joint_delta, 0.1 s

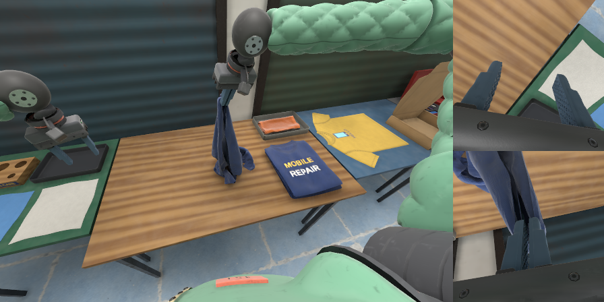R joints 116 54 -100 133 90 -71 73, 612 -134 1240, 34 21 -92, -16 97 16, 4. L joints 100 71 -95 129 -85 91 -101, 583 337 1131, 0 0 -100, -35 94 0, 61. Torso joints 748. Base. Head -14 46. Camera 140 -18 1508, 67 -17 -72, -25 -97 0

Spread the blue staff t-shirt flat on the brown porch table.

R513488522481519507489496 L500511501501500503490500 B500500500
